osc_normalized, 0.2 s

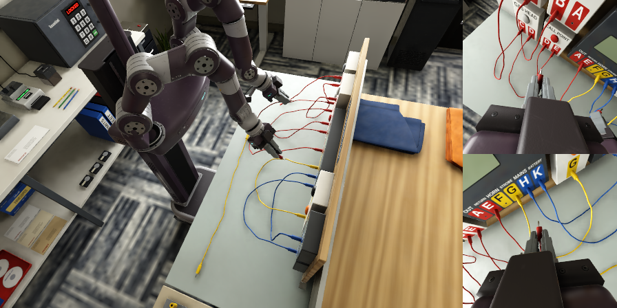R 479 -20 165, 64 -11 -76, -31 -94 -12, 11. L 453 188 245, 58 27 -77, 43 -90 1, 11. Base. Camera 611 -561 1031, -29 47 -84, 92 36 -12

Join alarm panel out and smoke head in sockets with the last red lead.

[0.126, 0.268, -0.033, 0.017, -0.005, 0.155, 1.00, 0.143, 0.038, 0.057, 0.009, -0.007, -0.214, 1.00, 0.000, 0.000, 0.000]
